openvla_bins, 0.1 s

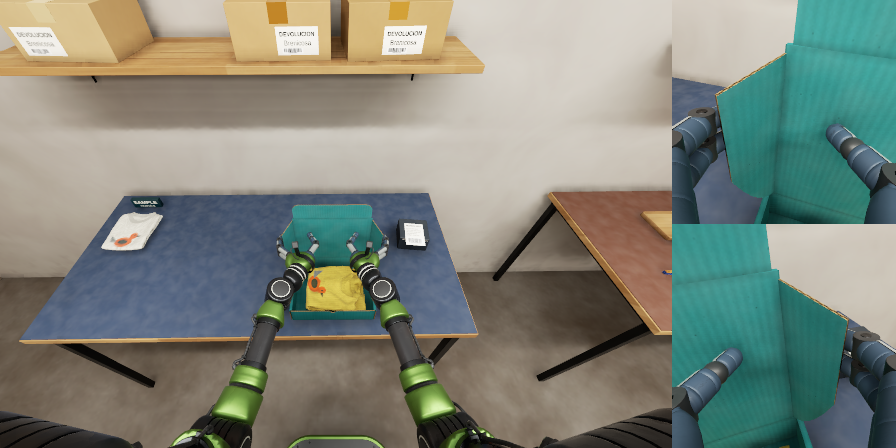R 112 47 937, 22 -60 77, 98 16 -15, 74, tips 0 -45 145, 12 46 146, -12 47 147. L -133 48 938, -21 -60 77, 98 -16 15, 75, tips 0 45 145, 12 -46 147, -12 -48 146. Base. Head 0 48. Camera 953, 0 -67 -74

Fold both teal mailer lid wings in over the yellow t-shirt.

128 128 128 128 128 128 137 128 130 128 128 128 128 128 128 128 128 129 127 128 127 127 141 128 126 128 128 128 128 128 128 128 128 128 128 128 128
